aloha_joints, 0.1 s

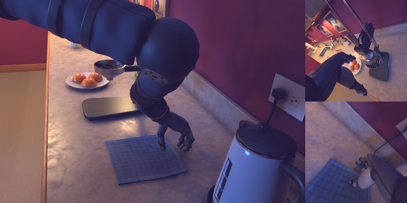R joints 35 73 -78 104 17 -59 108, 431 -457 941, 0 0 -100, 71 -70 0, 40, tips 15 19 125, 21 74 126, 4 74 125, -12 75 122, -27 77 109. L joints 107 5 -97 105 68 -87 101, 470 -87 1268, 0 0 -100, -100 0 0, 96, tips 15 12 123, 21 -106 124, 4 -106 125, -13 -107 122, -28 -104 102. Torso joints 913. Camera -221 -685 1431, 81 38 -45, 45 -89 6
[1.862, 0.090, -1.686, 1.830, 1.192, -1.525, 1.770, 1.00, 0.015, 0.012, 0.123, 0.021, -0.106, 0.124, 0.004, -0.106, 0.125, -0.013, -0.107, 0.122, -0.028, -0.104, 0.102, 0.613, 1.274, -1.367, 1.813, 0.301, -1.022, 1.886, 0.42, 0.015, 0.019, 0.125, 0.021, 0.074, 0.126, 0.004, 0.074, 0.125, -0.012, 0.075, 0.122, -0.027, 0.077, 0.109, 0.913]

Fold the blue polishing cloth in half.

[1.862, 0.090, -1.686, 1.830, 1.192, -1.525, 1.770, 1.00, 0.015, 0.012, 0.123, 0.021, -0.106, 0.124, 0.004, -0.106, 0.125, -0.013, -0.107, 0.122, -0.028, -0.104, 0.102, 0.607, 1.264, -1.369, 1.798, 0.292, -1.015, 1.889, 0.42, 0.015, 0.019, 0.125, 0.021, 0.075, 0.126, 0.004, 0.075, 0.125, -0.012, 0.075, 0.122, -0.027, 0.077, 0.109, 0.913]
